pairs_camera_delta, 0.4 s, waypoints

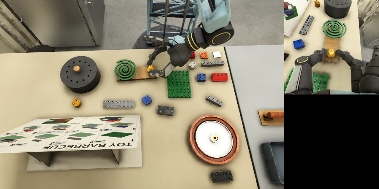R 43 -117 714, -70 34 62, -14 -93 35, 26, tips 0 -26 176, 30 124 157, 0 23 178, -30 125 157. Camera 666, -4 -39 -92

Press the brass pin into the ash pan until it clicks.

position x=+0 y=-1 z=+0 grip=-16 thumb thumb_x=+0 thumb_y=+9 thumb_z=+0 index index_x=+0 index_y=+0 index_z=+1 middle middle_x=+0 middle_y=-8 middle_z=+0 ring ring_x=+0 ring_y=+1 ring_z=+0
